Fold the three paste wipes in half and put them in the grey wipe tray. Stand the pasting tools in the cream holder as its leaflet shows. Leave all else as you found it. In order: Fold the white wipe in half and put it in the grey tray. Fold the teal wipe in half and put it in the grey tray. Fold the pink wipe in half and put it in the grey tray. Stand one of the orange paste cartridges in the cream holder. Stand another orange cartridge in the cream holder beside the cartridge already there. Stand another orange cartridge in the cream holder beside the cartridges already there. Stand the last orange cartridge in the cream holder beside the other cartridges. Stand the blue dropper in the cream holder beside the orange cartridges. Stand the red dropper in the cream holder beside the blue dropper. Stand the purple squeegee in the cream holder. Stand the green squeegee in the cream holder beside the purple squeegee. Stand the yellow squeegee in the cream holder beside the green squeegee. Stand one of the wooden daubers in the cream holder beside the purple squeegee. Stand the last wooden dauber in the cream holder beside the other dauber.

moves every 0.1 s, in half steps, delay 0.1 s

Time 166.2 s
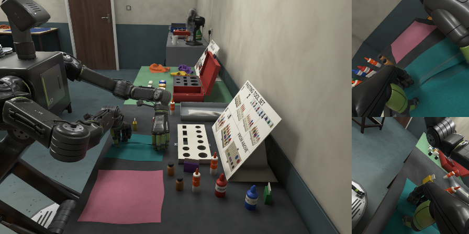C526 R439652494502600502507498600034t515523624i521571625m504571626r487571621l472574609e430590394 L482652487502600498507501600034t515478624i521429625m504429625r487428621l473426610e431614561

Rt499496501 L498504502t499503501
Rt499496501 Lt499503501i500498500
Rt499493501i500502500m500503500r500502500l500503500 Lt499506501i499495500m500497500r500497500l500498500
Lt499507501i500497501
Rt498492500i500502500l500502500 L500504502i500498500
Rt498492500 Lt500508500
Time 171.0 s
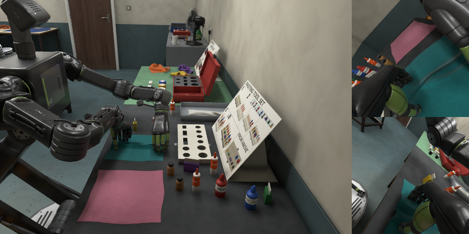C526 R439652493502600500507499600058t515506625i521576625m504581625r487579622l473581609e430589394 L482652487502600499507501600057t515491625i521420625m504419625r487420621l472419609e432614561

Rt501516499m500496500r500496500l500496500 L498504502m500503500r500505500l500504500
R498502504t501516499i500495500m500495500r500495500l500495500 Lt500495500i500503500m500501500r500502500l500502500
Rt501511499m500495500r500493500l500494500 Lt500497500i499500500m500499500r500498500l500498500
Ri500498500m500497500r500496500l500496500 L496506502i500498500m500498500r500494500l500494500
R498504504t500503499i500504500m500502500r500502500l500502500 Lt500496499
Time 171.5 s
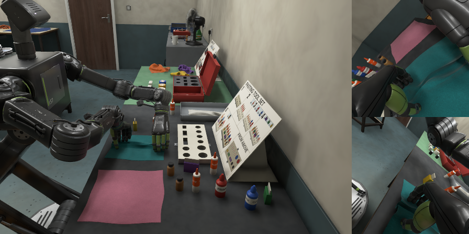C526 R439652493502600501507499600041t515516624i521569625m504573625r487571622l473574609e430589394 L482652487502600499507501600054t515490625i521421625m504421625r487423621l472421609e432614561

Rt500499500i500509501m500506501r500508500l500508500 Li500498500
Rt500498501i500509501m500506501r500509500l500509500 L498504500t501495499
Rt500498501 L498504500
Ri500504500m500502500
Rt500499500 L498506500
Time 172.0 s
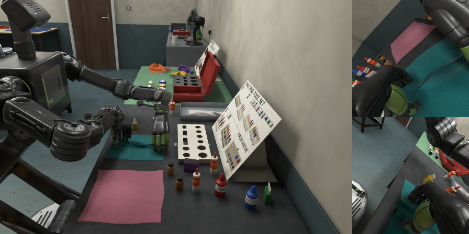C526 R439652494502600501507499600050t515514625i521578625m504579625r487580622l472582609e430589394 L482652487502600499507501600051t515486624i521420625m504420625r487419621l472417609e431614561

Ri500501500 Li500498500
Rt500505500i500497500m500499500r500494500l500494500 Lt500495500i500502500m500501500r500506500l500506500
Rt501512499i500494500m500497500 Lt501489500i500505500m500503500
Rt501518497i500491499m500495499 Lt501483498i500509499m500504499
Rt501519497i500493499r500498500l500498500 Lt501482497i500509499m500505499r500502500l500502500
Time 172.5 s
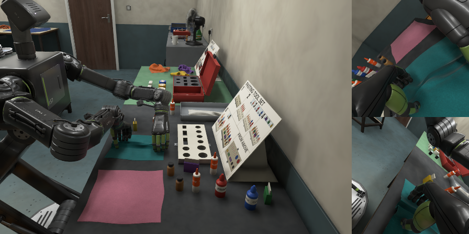C526 R439652493502600501507499600044t515517624i521575625m504577625r487575622l472577609e430589394 L482652487502600499507501600044t515482624i521422625m504422625r487425621l472423609e431614561

Rt501519497i500493499m500495499r500497500l500497500 Lt501483497i500510499m500505499r500503500l500503500
Rt501509499r500495500l500495500 Lt500494499m500504500r500505500l500505500
R496504502t500501500i500497500m500497500r500495500l500495500 Lt499514503i500499501m500498501r500497500l500497500
R498498502t499496501m500497500r500495500l500495500 L498498502500500500500i500498501
Rt500497501i500498500 Li500498501
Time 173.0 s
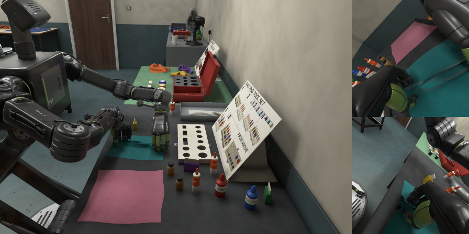C526 R439652494502600502507498600023t516533622i521570625m504572624r487569622l472571609e430590394 L482652487502600498507502600034t515474623i521425625m504425625r487426621l472424610e431614561

Rt500499501i500498500r500497500l500497500 Lt500507500i500498500
Ri500498500m500499500 Li500500499
Rt500501500m500499501 Lt500505500
Ri500498500m500498501r500498500l500498500 Lt500504501
Rt500499500i500499500 Lt500504501
R498500500
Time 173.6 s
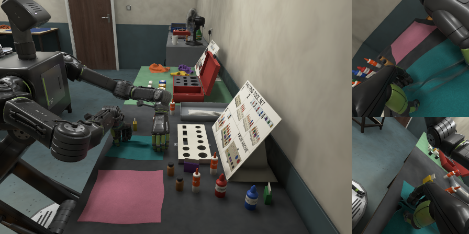C526 R439652494502600502507498600022t516531623i521567625m504568625r487564622l472566609e430590394 L482652487502600498507502600043t515482624i521424625m504424625r487423621l472421609e431614561

R498502500t500497501r500501500l500501500 L498502502
R498504500t500495501i500501500m500501500r500504500l500504500 L498504500
R498506500t499493501i500502500r500505500l500505500
Rt499494501i500500501m500499500r500503500l500503500 Lt501500500r500506500l500506500
Rt499493502i500500501 L500506502t501492499i500503500m500502500
Rt500497501i500501500r500495500l500495500 Lt501485497i500507499m500504499
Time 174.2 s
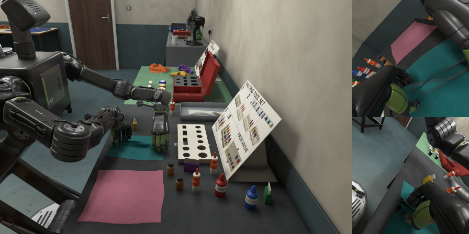C526 R439652494503600502507498600023t515530623i521567625m504568625r487569622l472571609e430590394 L482652487502600498507501600043t515482624i521424625m504424625r487426621l472424609e432614561

Rt500504500i500499500m500498500 Lt501482497i500508499m500505499
Rt501509498i500496499m500497499r500495500l501495500 L498504498t501483497i500507499m500504499r500502500l501501500
Rt501513497i500493499m500496499 Lt501490498i500507500m500504500r500503500l501503500
Rt501513496i500492498m500496499 Lt500494499i500507500m500505500r500504500l500504500
Ri500492498r500498500l500498500 L498504504r500504500l500505500
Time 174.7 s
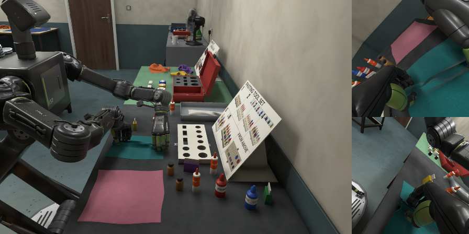C526 R439652494502600502507498600009t516541621i521566625m504563624r487563622l473565610e430590394 L482652486502600498507502600016t516463621i521432625m504431624r487432621l473430609e431614561

Rt500502500m500498500 L498506504t500499501m500503500r500504500l500504500
Rt500497501i500495499 Lt500503501i500505499m500502500r500504500l500504500
Rt500500501i500494499r500499500l500499500 Lt500504501
R498506496m500499500r500498500l500498500 Lt499506502i500503500r501500500l500500499
Rt500504499i500492498m500498500 Lt499507502i500499500m500499500r500501500l500501500
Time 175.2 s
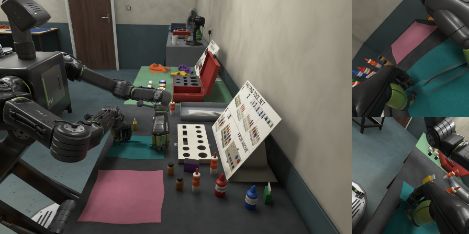C526 R439652494503600503507497600007t516542621i521565625m504561624r487561622l473563610e430590394 L482652486502600497507503600016t516464622i521432625m504434624r487437621l472435609e431614561

Rt500505498i499491498r500498500 L498508504t500499500i500503499m500501500
Rt500504499m500498500l500499500 Lt501490497i500507498m500503499
Rt500501500i500493499m500499500 Lt501487496i500509498m500504499
Rt501503499i500491498m500498499r500499500l500499500 L498506504
Rr500498500l500498500
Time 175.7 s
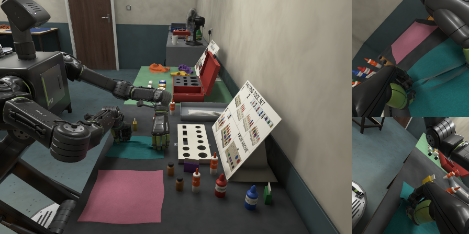C526 R439652494503600503507497600003t516544621i521564625m504559624r487559622l472561610e430590394 L482652486502600497507503600008t516458620i521434624m504436624r487437621l472435609e431614561

Rt501505498i500490497 L498506504i500507499m500502500r500501500l500501500
Lt500498500
Li500507499m500502500r500501500
Lt500497500m500502500r500502500l500501500
Li500507498m500503499l500502500
Rm500498500 Lt500496499i499508498r500502500
Lm500503499l500502500
Lr500501500
Lt500496498i500508498r500501500
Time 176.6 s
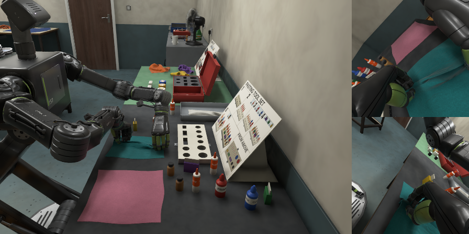C526 R439652494503600503507497600000t516545620i521563625m504558624r487557622l472559609e430590394 L481652486502600497507503600002t516455621i520437625m504439624r487441621l472439609e431614561

hold
Lm500503500
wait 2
Lt500497499r500501500l501501500
Li500508498
hold
Lt500496499m500503499
hold
Ll500501500
Lt500495498r500501500
R498506498496500500500 L498506504504500500500i500508498m500504499
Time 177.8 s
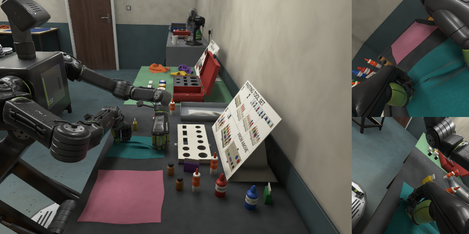C526 R439652494503600503507497600000t516545620i521563625m504558624r487557622l472559609e430590394 L482652486502600497507503600000t516453620i521438625m504439625r487442621l473441609e431614561

R498506500494500500500 L498506502506500500500
R498506502 L498506500
L498506500t500496499l500501500
R498506502t500504499i499492498 L498506500t500499500i499506499m500502499r500501500
R498504502 L498506500t500499500i499505499
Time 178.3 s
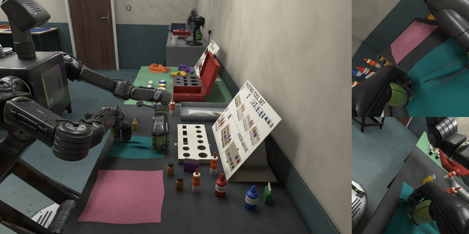C526 R439652495503600501507499600000t516544621i521562625m504558624r487557622l472559609e431590396 L482652486502600499507501600000t516454621i521439625m504440625r487443621l473442609e432614560

R500504502t500501500i499494499m500501500r500501500l500501500 L498506498t500502501i500503500m500501500r500499500l500499500
R500504504t500493502i500499500m500504501r500504500l500504500 L498508498t499509502i500499500m500498500r500495500l500495500
Rt500488503i500502501m500505502r500506500l500506500 L498506498t499513503i500497501m500496501r500493500l500493500
R500504504t500486503i500505501m500506501r500507500l500507500 L498506498t499514502i500494501m500495501r500493500l500493500
Rt500486503i500507501 L498504498t500512501i500492501
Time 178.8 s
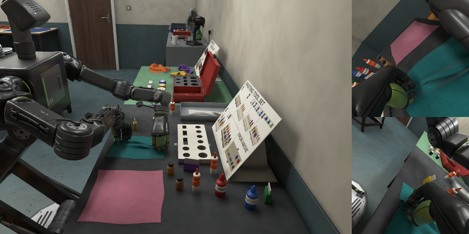C526 R439652496503600500507499600008t515537623i521559625m504561625r487561622l472563610e431590397 L481652485502600499507501600008t515463623i521442624m504439625r487438621l473436609e432614559

R500504504t500487502i500510501m500506501r500504500l500504500 L498504498t500513501i501489501m500495500r500496500l500496500
R498504504t500487502i501509501m500505501 L498504496t500512501i501490501m500495500
R498506502t500486501i501509500m500506500r500503500l500503500 Lt500512501i501489501m500493500r500497500l500497500
R498506502t500486500i501507500m500505500 L498504496t500511502i500490502m500495501
Rt500485500i500507500m500506500r500503500l500503500 Lt500512501i500490501m500494501r500497500l500497500
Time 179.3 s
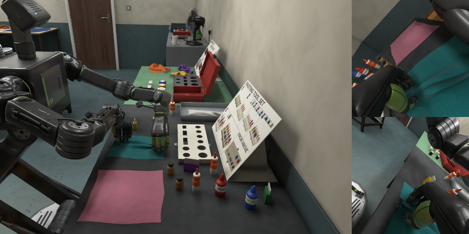C526 R439652497503600500507499600025t515529624i521569625m504568625r487567622l472569610e432590398 L481652484502600500507500600026t515474623i521433625m504432625r487433621l472431609e432614559

R498504500t500487501 L498504496t500510501i500491501m500498500
R498504502t500488501i500507501m500505501r500503500l500503500 Lt500510501i500490501m500498500r500497500l500497500
R500504504t500501500i500501500m500500501r500497500l500497500 L498504496
Rt501510499i500495500m500497500 Lt500508500i500492500m500498500r500497500l500497500
R500506502t501517497i500492499m500495499 L498506496t500507500i500493500
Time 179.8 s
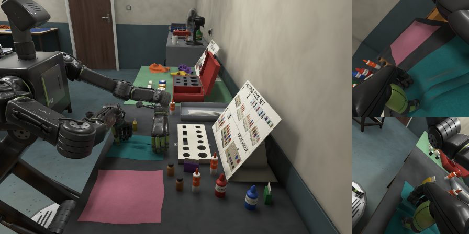C526 R439652498503600500507500600038t515519624i521572625m504571625r487568622l472570610e432590399 L481652483502600500507500600039t515481625i521426626m504428625r487429621l472427609e432613558

R500506504m500496499 L498504496t500508500i500492500m500498500r500497500l500496500
R498504504t500506499i500498500m500499500r500502500l500502500 L498504496
Rt500491502i500504501m500505501r500507500l500507500 L498504496t500507500i500493500m500497500r500497500l500497500
R498504502t499485503i500508501m500508501r500509500l500509500 Lt500506500i500495500
L498504498t500506500i500495500m500496500r500497500l500497500
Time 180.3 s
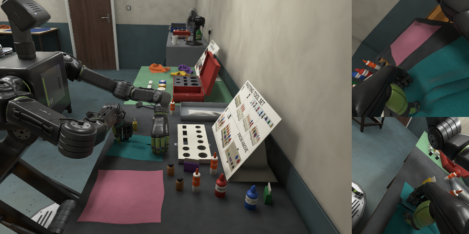C526 R439652499503600501507499600025t516529623i521568625m504570625r487571622l472573610e432590399 L481652482502600500507500600048t515486624i521420625m504426625r487425621l472423609e433613557

R500504504t499486502i500511501m500509501r500505500l500505500 L498504496m500496500
R500506502t500486501i500510501 Lt500506500i500495500m500495500r500497500l500497500
R500506502t500483500i500510500m500508500r500504500l500504500 L498504496i500495501m500496501
Rt500483500i500508500m500507500 L498504496t500505500i500495500m500497500r500497500l500497500
R500504502t500484500i500510500m500507500r500503500l500503500 L498504496
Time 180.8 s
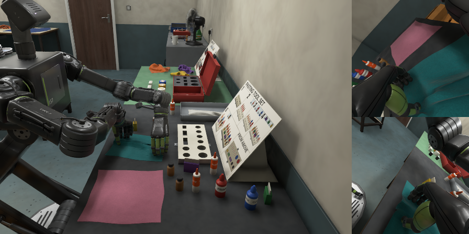C526 R439652500503600500507499600051t515514624i521579625m504580625r487579622l472581610e433591400 L481652481502600500507500600056t515490624i521419625m504420625r487421621l472418610e433613556

R498504504t500486500i500510500m500507500r500504500l500504500 L498504496t500504500i500494500m500496500r500497500l500497500
L498504496t500503500i500494500
R498504504t500494499i500509499m500506500r500504500l501503500 L496504494t500503500i500493500m500495500r500496500l500497500
R500504506t500499500i500503500m500503500r500499500l501498500
Rt500511500i500495500m500498500r500495500l500495500 L496504494t499503500i500491500m501494500r500497500l501497500
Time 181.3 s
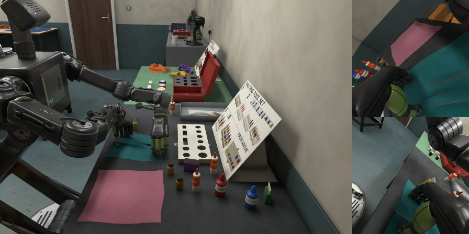C526 R439652501503600501507499600070t515501624i521586625m504585624r487584622l473585610e433591401 L481652480502600500507500600062t515494624i521417625m504416625r487416621l472414610e433613556

R498502506t500520500i500489500m500496500 Li501490500
R498504506t501520500i500489500m500496500 L498504494t500503500i501488500m501495501r500497500l500498500
Rt501513500i500492500m500497500r500497500l500497499 L498504494
R500504502m500497501r500497500l500497500 L496504494t500503500i500492499m500496500r500497500l500498499
R500506504t501504500i501500500m500500501r500501500l500501500 L496504494i500497499m499495500
